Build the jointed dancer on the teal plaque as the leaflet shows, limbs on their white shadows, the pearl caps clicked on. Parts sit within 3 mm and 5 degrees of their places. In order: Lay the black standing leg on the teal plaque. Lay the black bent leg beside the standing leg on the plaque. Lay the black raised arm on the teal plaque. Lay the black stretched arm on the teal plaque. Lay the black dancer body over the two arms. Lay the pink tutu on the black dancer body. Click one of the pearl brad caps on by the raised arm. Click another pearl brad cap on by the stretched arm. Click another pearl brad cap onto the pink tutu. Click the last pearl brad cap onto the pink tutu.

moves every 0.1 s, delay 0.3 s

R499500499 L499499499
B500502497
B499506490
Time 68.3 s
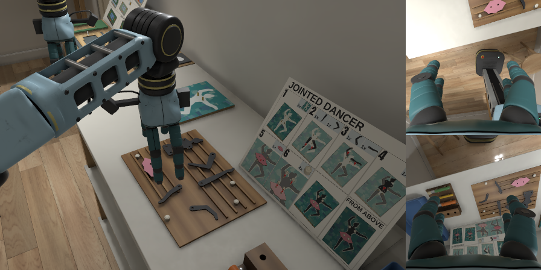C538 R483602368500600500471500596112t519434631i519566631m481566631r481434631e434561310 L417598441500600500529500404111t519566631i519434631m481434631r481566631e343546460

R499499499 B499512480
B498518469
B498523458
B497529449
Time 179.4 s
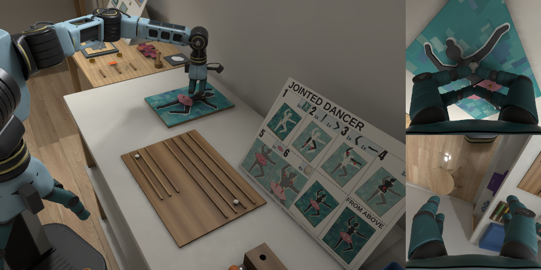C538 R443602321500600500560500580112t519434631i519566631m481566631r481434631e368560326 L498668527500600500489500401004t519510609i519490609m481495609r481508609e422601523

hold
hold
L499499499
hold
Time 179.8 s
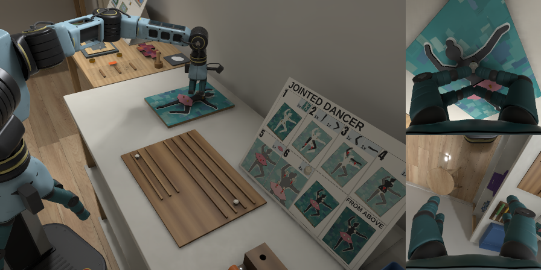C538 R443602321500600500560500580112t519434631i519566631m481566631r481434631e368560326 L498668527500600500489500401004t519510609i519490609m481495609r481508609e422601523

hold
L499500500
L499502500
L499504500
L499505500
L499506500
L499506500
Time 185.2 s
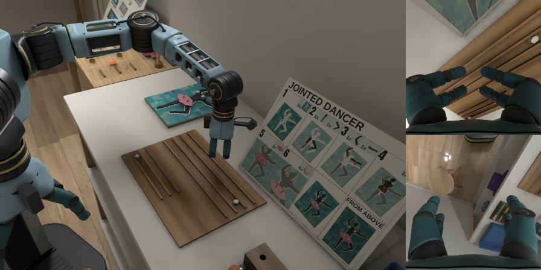C538 R443602321500600500560500580112t519434631i519566631m481566631r481434631e368560326 L516660429499600501489500401020t519518609i519482609m481482609r481518609e459590483

L506511450
L504512467
L502512481
L500510492
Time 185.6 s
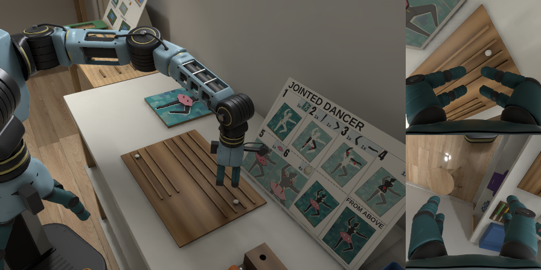C538 R443602321500600500560500580112t519434631i519566631m481566631r481434631e368560326 L519662406499600500489500401020t519518609i519482609m481482609r481518609e463592459

L500507497
L499504500
L499502500
hold
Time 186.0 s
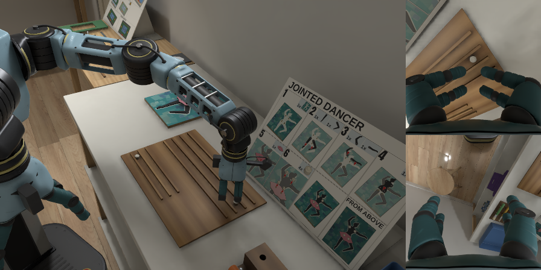C538 R443602321500600500560500580112t519434631i519566631m481566631r481434631e367560326 L520665400499600500489500401020t519518609i519482609m481482609r481518609e462596448

hold
hold
hold
hold
L497499501
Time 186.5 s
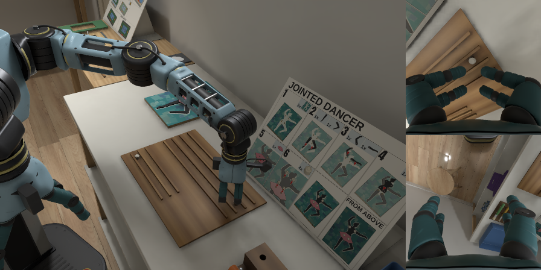C538 R443602321500600500560500580112t519434631i519566631m481566631r481434631e368560326 L521666400500600500489500401020t519518609i519482609m481482609r481518609e462597447

L497499502
hold
hold
hold
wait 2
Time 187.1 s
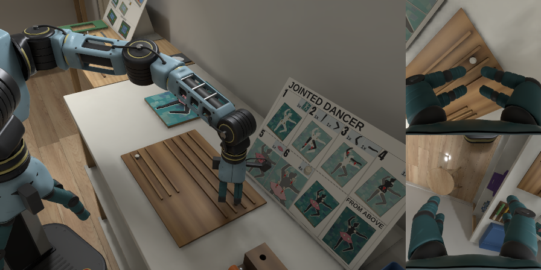C538 R443602321500600500560500580112t519434631i519566631m481566631r481434631e368560326 L520667400500600500489500401020t519518609i519482609m481482609r481518609e462596448

L498500501
L497503501
L497507502
L497512502
L498515501
L498516501
L498516500
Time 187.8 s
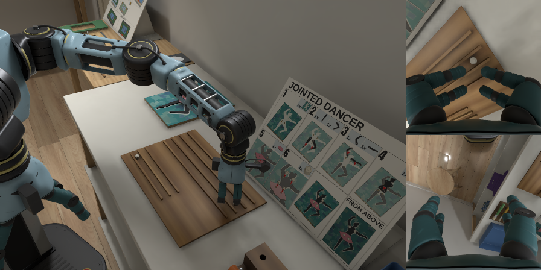C538 R443602321500600500560500580112t519434631i519566631m481566631r481434631e368560326 L520668400500600500489500401020t519518609i519482609m481482609r481518609e462597449

L498513500
L498510501
hold
hold
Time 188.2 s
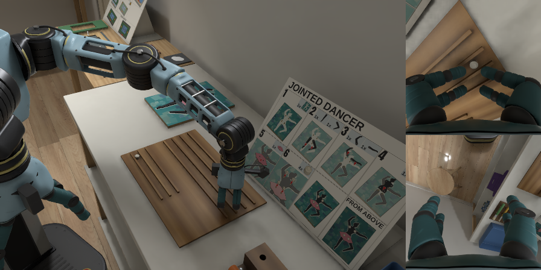C538 R443602321500600500560500580112t519434631i519566631m481566631r481434631e368560326 L520673400500600500489500401020t519518609i519482609m481482609r481518609e462599448

hold
hold
L498499500t500495500i500505500m500505500r500495500
hold
Lt500495500i500505500m500505500r500495500
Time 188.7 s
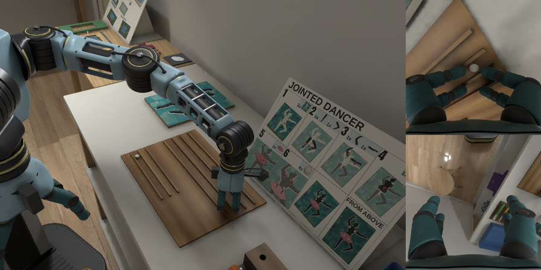C538 R443602321500600500560500580112t519434631i519566631m481566631r481434631e368560326 L520675400500600500489500401020t519518609i519482609m481482609r481518609e461601447

Lt500495500i500505500m500505500r500495500
Lt500495500i500505500m500505500r500495500
Lt500495500i500505500m500505500r500495500
Lt500499500i500501500m500505500r500495500
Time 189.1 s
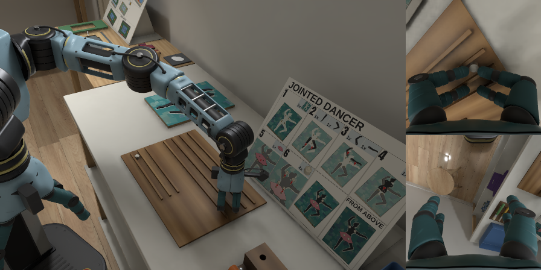C538 R443602321500600500560500580112t519434631i519566631m481566631r481434631e368560326 L520675400500600500489500401010t519513609i519487609m481487609r481513609e461601447

Li500499500m500505500r500495500
Lt500498498i500502498m500501499r500499499
Lt500496498i500505497m500502497r500498497
hold
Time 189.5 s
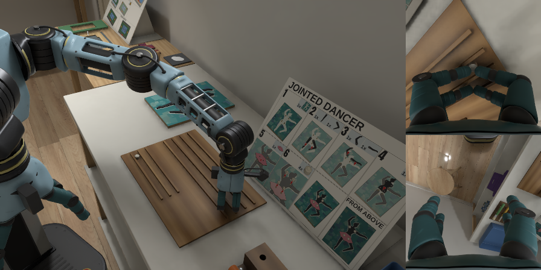C538 R443602321500600500560500580112t519434631i519566631m481566631r481434631e368560326 L520675400500600500489500401004t519509610i519489610m481493609r481507609e461601447

hold
L498495501
L498489501
L498480502
L497472505
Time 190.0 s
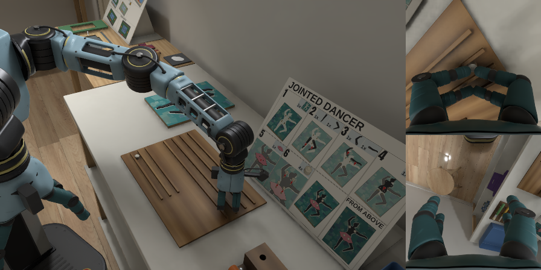C538 R443602321500600500560500580112t519434631i519566631m481566631r481434631e368560326 L520675400500600500489500401003t519509609i519489609m481493608r481506608e461601447

L494468514
L490466525
L485470542
L480476557
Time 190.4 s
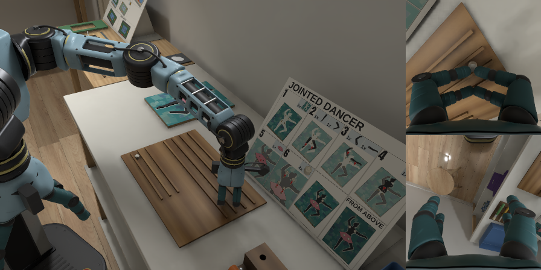C538 R443602321500600500560500580112t519434631i519566631m481566631r481434631e368560326 L520670401500600500489500401003t519509610i519489610m481493608r481506608e462598449

L476485572
L473492581
L471496586
L470499588
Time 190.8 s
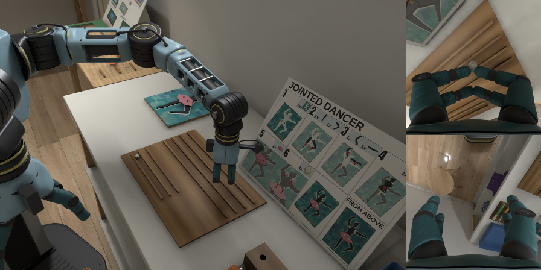C538 R443602321500600500560500580112t519434631i519566631m481566631r481434631e368560326 L516661413501600500489500401003t519509610i519489610m481493608r481506608e463592465

L469499589
L469500589501501501500
L469500589
L470500589
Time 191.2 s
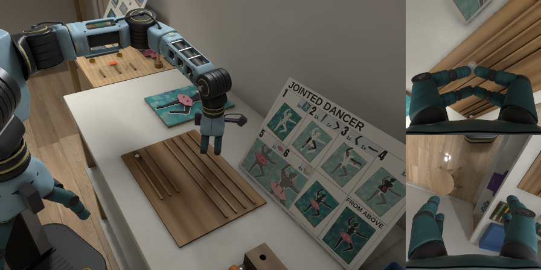C538 R443602321500600500560500580112t519434631i519566631m481566631r481434631e368560326 L508660439501600499489499401003t519509610i519489610m481493608r481506608e456591491

L470500589e442519547
L470500590
L470500590
L469501589
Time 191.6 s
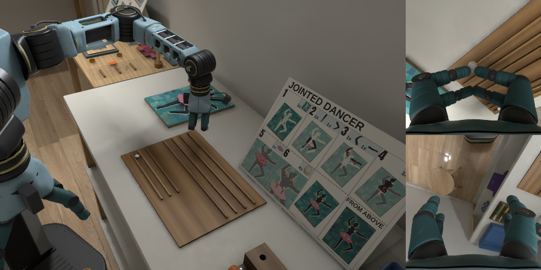C538 R443602321500600500560500580112t519434631i519566631m481566631r481434631e368560326 L499660466501600499488499401003t519509610i519489610m481493608r481506608e440595511

L470500589e445514521
L470501588e449510516
L472502583e457509511
L475504574e466507507
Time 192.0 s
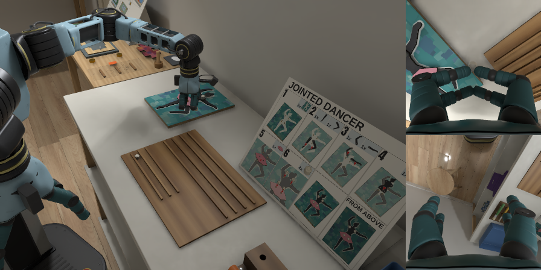C538 R443602321500600500560500580112t519434631i519566631m481566631r481434631e368560326 L490660492501600499488499401003t519509610i519489610m481493608r481506608e422601523

L480506559
L485507544
L490508527
L494508515
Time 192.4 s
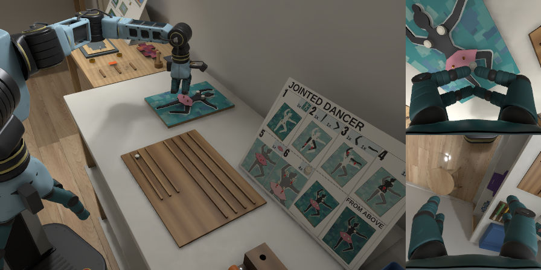C538 R443602321500600500560500580112t519434631i519566631m481566631r481434631e368560326 L482661517501600499488499401003t519509610i519489610m481493608r481506608e407604527

L496508507
L498508503
L498508501i500506496m500502499
L499507500
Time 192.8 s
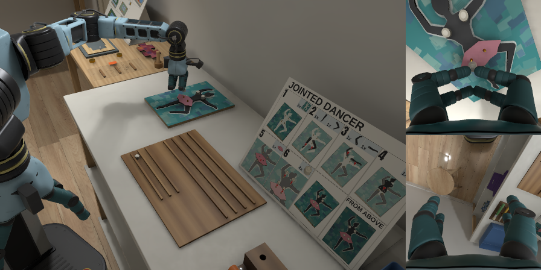C538 R443602321500600500560500580112t519434631i519566631m481566631r481434631e368560326 L480663525500600500488500401003t519509610i519489610m481493608r481506608e403605528

L499505500
L499503500
hold
hold
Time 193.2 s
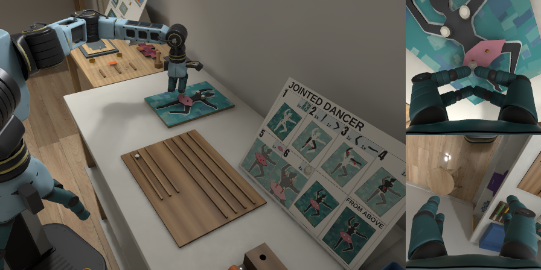C538 R443602321500600500560500580112t519434631i519566631m481566631r481434631e368560326 L479666526500600500488500401003t519509610i519489610m481493608r481506608e403605528

L499500499
hold
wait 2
L498499500
hold
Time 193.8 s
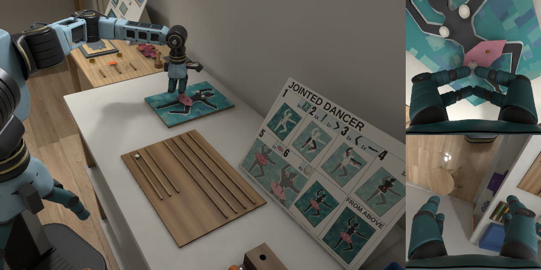C538 R443602321500600500560500580112t519434631i519566631m481566631r481434631e368560326 L479667526500600500488500401003t519509610i519489610m481494608r481507608e403605528

L498500500
L498503500
L498505500500499500500
L498506500
L499506500
L499506500
L499506499
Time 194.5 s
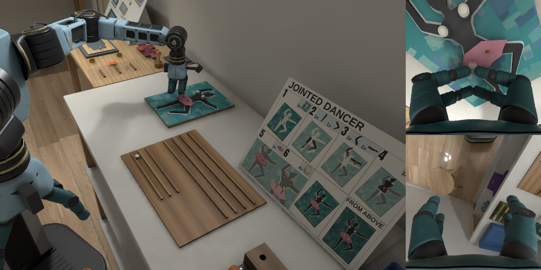C538 R443602321500600500560500580112t519434631i519566631m481566631r481434631e368560326 L479668526500600500488500401003t519509610i519489610m481494608r481507608e403605528

L499507499
L499507500
L498507500e502504499
L499508500
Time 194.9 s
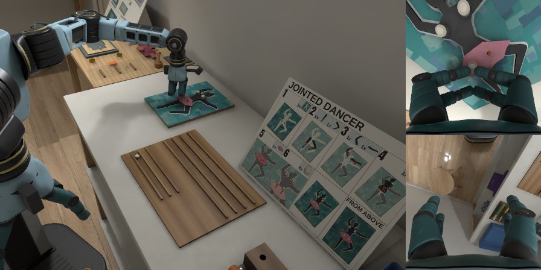C538 R443602321500600500560500580112t519434631i519566631m481566631r481434631e368560326 L479670526500600500489500401003t519509610i519489610m481494608r481507608e403605528

hold
L498504500
L498502500
L498500500
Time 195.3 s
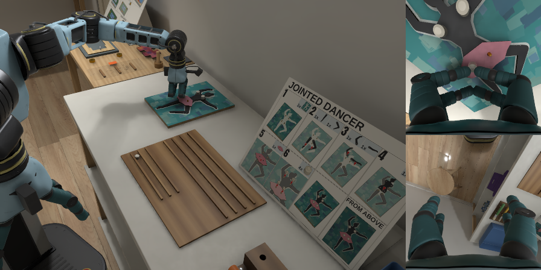C538 R443602321500600500560500580112t519434631i519566631m481566631r481434631e368560326 L479671526501600500489500401003t519508609i519488609m481494608r481507608e403605527

L498498500
L498497500
hold
hold
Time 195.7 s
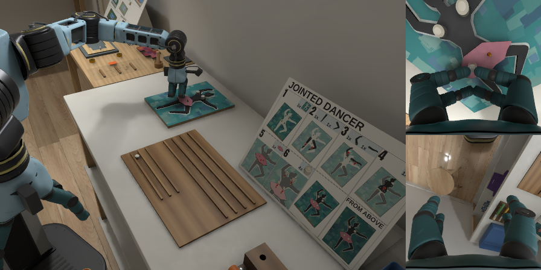C538 R443602321500600500560500580112t519434631i519566631m481566631r481434631e368560326 L479671526501600500489500401004t519508609i519488609m481494608r481507608e403606527

hold
hold
hold
L499498500t500499499i500503498m500501499r500499499
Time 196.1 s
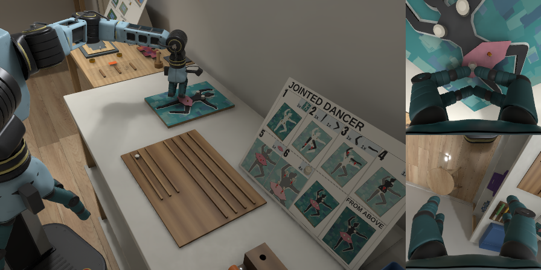C538 R443602321500600500560500580112t519434631i519566631m481566631r481434631e368560326 L479670526500600500489500401003t519509610i519489610m481494608r481507608e403605527

L499497500t500500499i500500499m500499500r500499500
Lt500502500i500498500m500498500r500502500
L499497500t500505500i500495500m500496500r500505500
L499497500t500509500i500491500m500491500r500510500
L499497500i500495500m500491501r500509501
L499495500
L498492499r500503501
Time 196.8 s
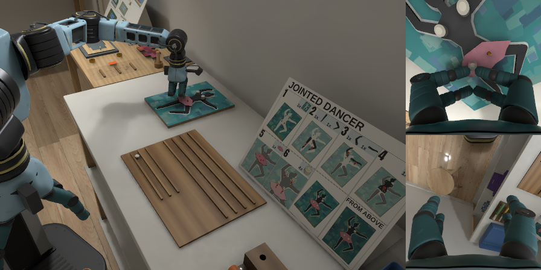C538 R443602321500600500560500580112t519434631i519566631m481566631r481434631e368560326 L479670526500600500489500401007t519511609i519487609m481491608r481508608e403605528

L498487498500499500500
L497483496500496500500
L495480488500487500500m500499500r500501500e498502500
L492479477500477500500
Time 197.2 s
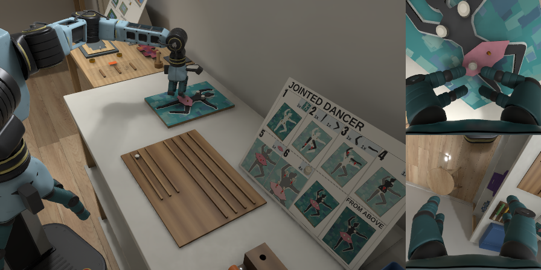C538 R443602321500600500560500580112t519434631i519566631m481566631r481434631e368560326 L479669526500600500489500401020t519518609i519482609m481483609r481517609e403605528

L488481460500463500500
L483485446500451500500e495504500
L479490432500442500500e499506499
L476494424499437500500e503508498
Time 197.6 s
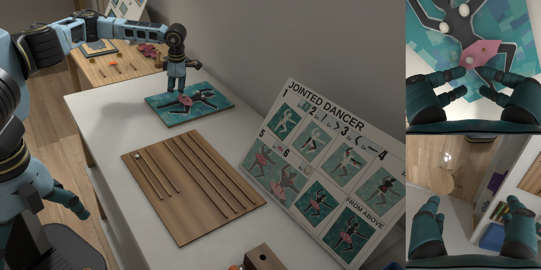C538 R443602321500600500560500580112t519434631i519566631m481566631r481434631e368560326 L478663523500600500499500400020t519518609i519482609m481482609r481518609e401605528

L475497418499435500500e510506498
L474499416499434501500e518506497
L473500415499433501500e528502495
L473500414499433501500e537500493
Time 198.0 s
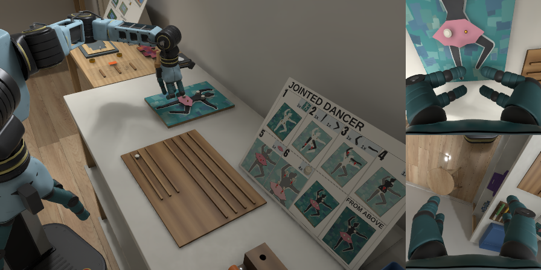C538 R443602321500600500560500580112t519434631i519566631m481566631r481434631e368560326 L474660505501600501551501414020t519518609i519482609m481482609r481518609e400606528

L473500414499433500500e545495491
L473500415499433500500e555491485
L474503419498434500500e560485479
L476506426498436500500
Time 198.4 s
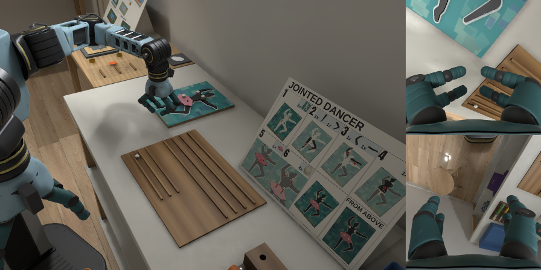C538 R443602321500600500560500580112t519434631i519566631m481566631r481434631e368560326 L466660479500600501594500467020t519518609i519482609m481482609r481518609e407607527

L479509439498444500500
L483511452498455500500
L488513468499469501500
L492513481499481501500
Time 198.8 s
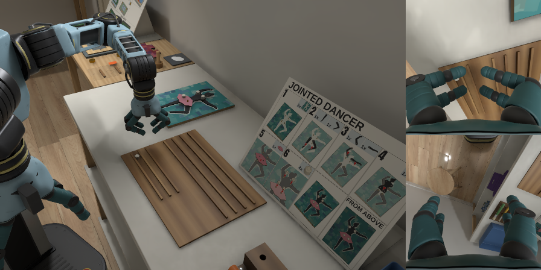C538 R443602321500600500560500580112t519434631i519566631m481566631r481434631e368560326 L460661454500600501594499535020t519518609i519482609m481482609r481518609e424603521

L496511490
L498508496
L498504498
hold
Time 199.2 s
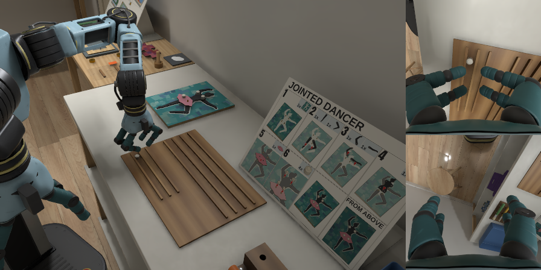C538 R443602321500600500560500580112t519434631i519566631m481566631r481434631e368560326 L456664442500600501572499569020t519518609i519482609m481482609r481518609e436598515

hold
L499500500
L499500500
hold
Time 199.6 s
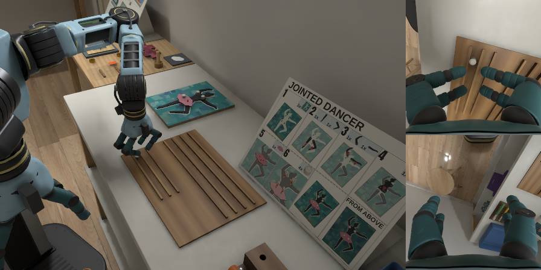C538 R443602321500600500560500580112t519434631i519566631m481566631r481434631e368560326 L455666441500600500570500572020t519518609i519482609m481482609r481518609e437598514

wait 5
L499500499
hold
hold
L499499500
hold
hold
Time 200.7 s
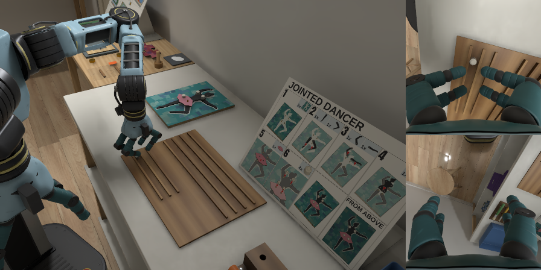C538 R443602321500600500560500580112t519434631i519566631m481566631r481434631e368560326 L456667441500600500570500572020t519518609i519482609m481482609r481518609e438598514

hold
L500500499
L500504498
L500508498
L499512498
L499515499
L499516500
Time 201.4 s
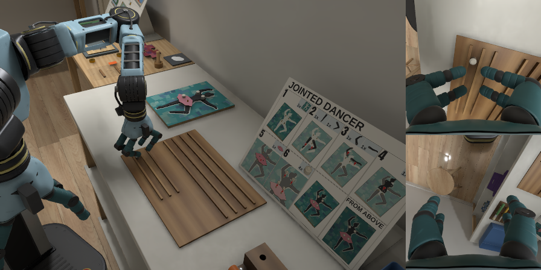C538 R443602321500600500560500580112t519434631i519566631m481566631r481434631e368560326 L456667440499600500570500572020t519518609i519482609m481482609r481518609e438597513

L499516500
L499513500
L499510499
hold
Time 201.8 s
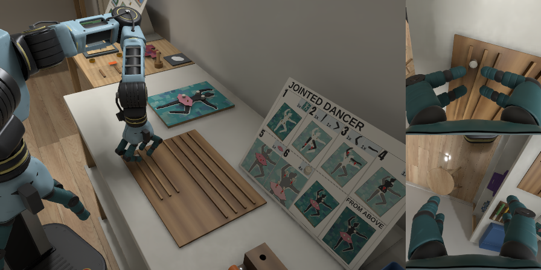C538 R443602321500600500560500580112t519434631i519566631m481566631r481434631e368560326 L456672440499600500570500572020t519518609i519482609m481482609r481518609e439597512

hold
hold
hold
Lt500495500i500505500m500505500r500495500
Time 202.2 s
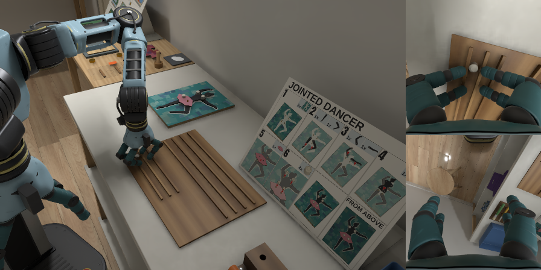C538 R443602321500600500560500580112t519434631i519566631m481566631r481434631e368560326 L456675440499600500570500572020t519518609i519482609m481482609r481518609e440597511

hold
Lt500495500i500505500m500505500r500495500
Lt500495500i500505500m500505500r500495500
Lt500495500i500505500m500505500r500495500
Lt500495500i500505500m500505500r500495500
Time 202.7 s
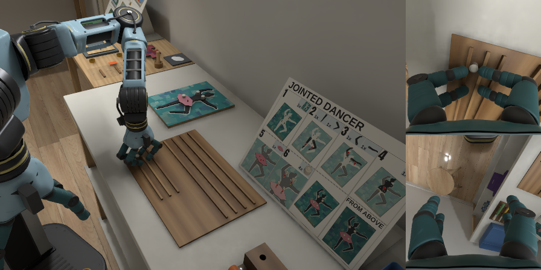C538 R443602321500600500560500580112t519434631i519566631m481566631r481434631e368560326 L456675440500600500570500572012t519514609i519486609m481486609r481514609e441597511

Lt500501500i500501500m500505500r500495500
Lt500501499m500505500r500495500
Lt500498498i500502498m500500499r500500499
Lt500496498i500505497m500502498r500498498
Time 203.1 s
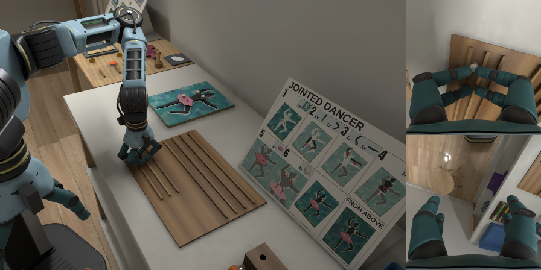C538 R443602321500600500560500580112t519434631i519566631m481566631r481434631e368560326 L456675440500600500570500572004t519510610i519490610m481491609r481509609e440597511

Lt500496498m500502497r500498497
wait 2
L499495500
L499490501i500505497
L499481501
L500473504
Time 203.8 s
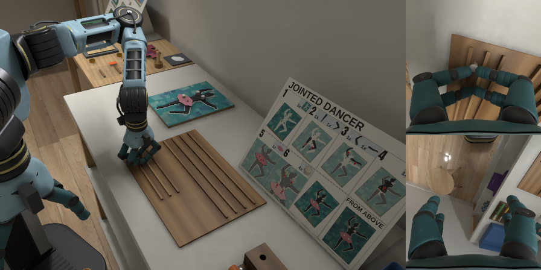C538 R443602321500600500560500580112t519434631i519566631m481566631r481434631e368560326 L456675440499600500570500572004t519510609i519490609m481493608r481506608e441597511

L504468511
L509467521
L517471536
L523477550
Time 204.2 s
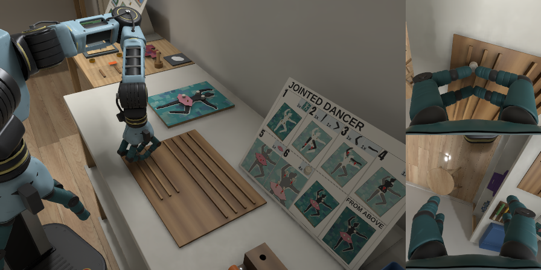C538 R443602321500600500560500580112t519434631i519566631m481566631r481434631e368560326 L456671440500600500570500572004t519510609i519490610m481493608r481506607e439597513

L529485563500499500500
L533492571
L535497576
L536499579
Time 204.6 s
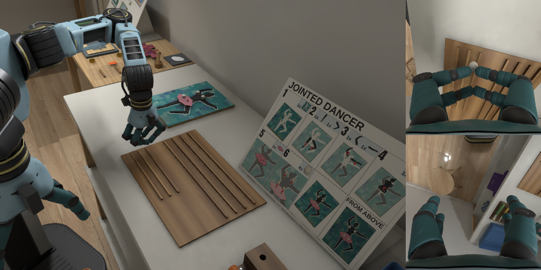C538 R443602321500600500560500580112t519434631i519566631m481566631r481434631e368560326 L460662449500600499570501572003t519510609i519490610m481493608r481506607e430600519

L537499579501500499500e475505508
L537499580e483503505
L537500580e492503502
L536501579e500500500
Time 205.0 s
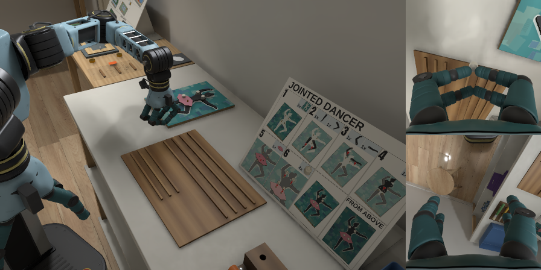C538 R443602321500600500560500580112t519434631i519566631m481566631r481434631e368560326 L471660470499600498569502572003t519510609i519490610m481493608r481506607e416603525

L533502573e505497499
L530503565e508496498
L523505552e511497497
L517507538e509499497
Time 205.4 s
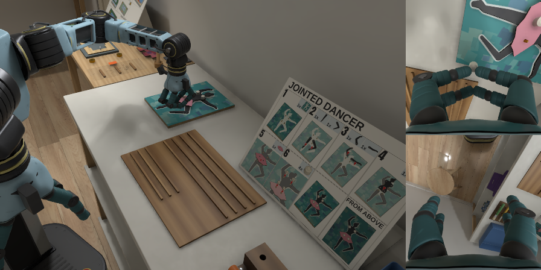C538 R443602321500600500560500580112t519434631i519566631m481566631r481434631e368560326 L482660494499600498569502572003t519510609i519490610m481493608r481506607e412604526

L510508524
L505508513
L501508506
L500508502
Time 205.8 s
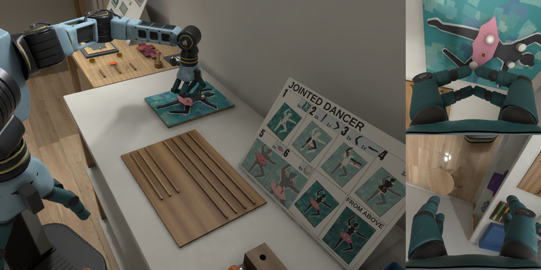C538 R443602321500600500560500580112t519434631i519566631m481566631r481434631e368560326 L490662512499600498569502572003t519510609i519490610m481493608r481506607e415603525

L499508501
L499507500
L499505500
L499503500
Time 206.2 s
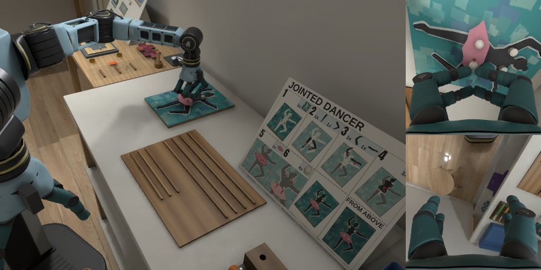C538 R443602321500600500560500580112t519434631i519566631m481566631r481434631e368560326 L492664515500600499569501572003t519510609i519490610m481493608r481506607e416603525

hold
hold
Lt500497499i500506496
hold
